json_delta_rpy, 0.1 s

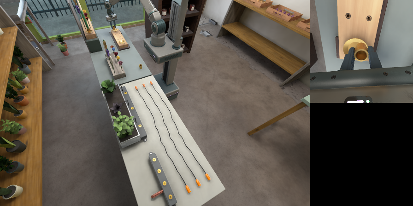R 383 -482 96, 0 0 -100, 99 15 0, 28. Base. Camera 712 1116 873, -28 -48 -83, -88 47 4

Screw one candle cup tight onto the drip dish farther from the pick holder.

{"arm": {"position": {"x": -3.1, "y": -4.8, "z": -1.2}, "rotation": {"roll": 0.0, "pitch": 0.0, "yaw": 2.5}, "grip": 0.21}}
